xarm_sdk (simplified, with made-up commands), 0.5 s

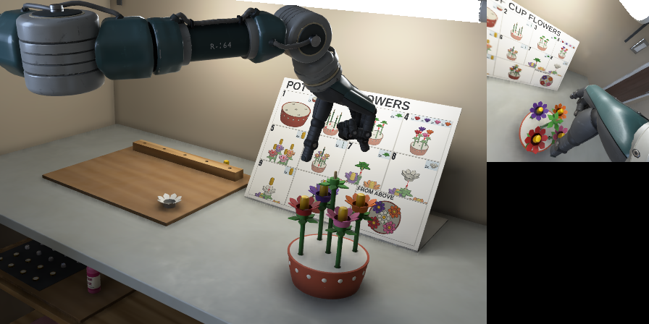R 203 -796 246, 3 3 -100, 71 -70 0, 72, tips 15 -12 123, 15 106 124, 6 44 74, -10 40 66, -21 40 59. Base. Camera -699 -898 543, 90 26 -34, 29 -96 3
arm.set_servo_cartesian([202.8, -795.9, 245.7, 180.0, -2.3, 45.3])
arm.set_gripper_position(639)
arm.move_thumb(14.5, -12.2, 123.0)
arm.move_index(15.4, 106.2, 123.5)
arm.move_middle(6.0, 43.8, 74.4)
arm.move_ring(-9.8, 40.3, 66.0)
arm.move_little(-21.5, 39.5, 59.3)
base.move(0.0, 0.0, 0.0)

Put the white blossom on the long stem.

arm.set_servo_cartesian([230.9, -758.0, 247.0, 180.0, -1.9, 43.3])
arm.set_gripper_position(446)
arm.move_thumb(15.2, 4.3, 124.3)
arm.move_index(15.4, 88.6, 125.3)
arm.move_middle(6.2, 44.0, 74.8)
arm.move_ring(-9.8, 40.4, 65.9)
arm.move_little(-21.3, 39.5, 59.3)
